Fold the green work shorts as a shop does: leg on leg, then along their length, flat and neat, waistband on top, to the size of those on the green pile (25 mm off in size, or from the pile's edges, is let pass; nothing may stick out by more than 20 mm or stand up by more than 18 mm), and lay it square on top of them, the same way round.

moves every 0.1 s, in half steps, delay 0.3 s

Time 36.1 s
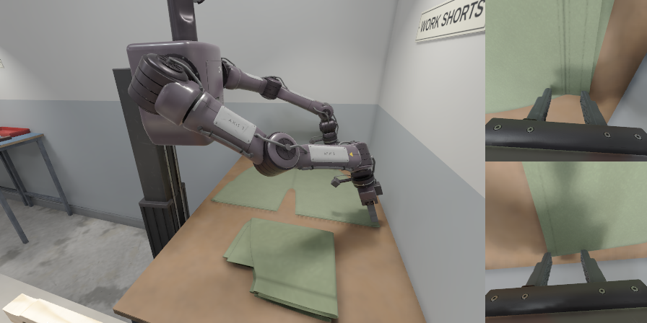C524 R610630409535593488532500595046e516553374 L615631514525597492533500595046e530530527

hold
hold
hold
hold
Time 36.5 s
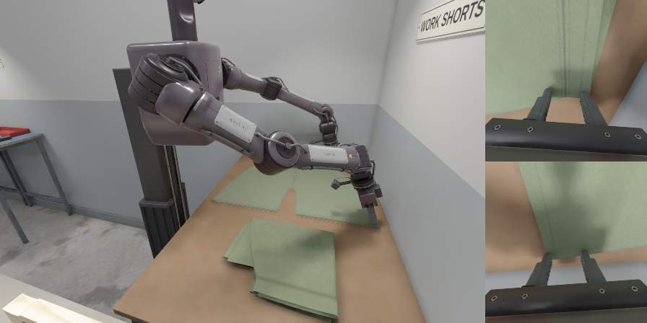C524 R610632409535593488532500595046e516553375 L615632514525597492532500595046e531531527

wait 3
R495500497 L497500497
R495502497 L497502497
R496504499 L496504499
R496506499 L496506499
R495504497 L497506497
R495502497 L497502497
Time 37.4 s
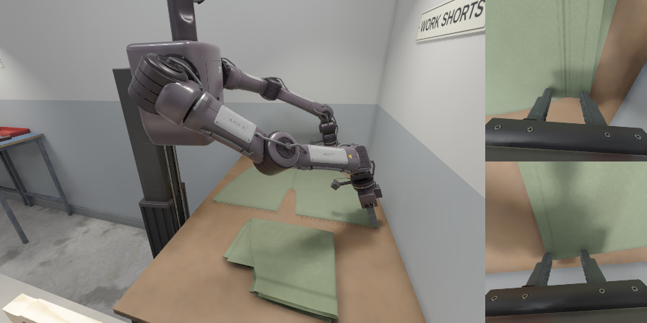C524 R610632408535593488532500595046e516553376 L615633514525597492532500595046e531531526

L495500497
hold
R495500497
hold
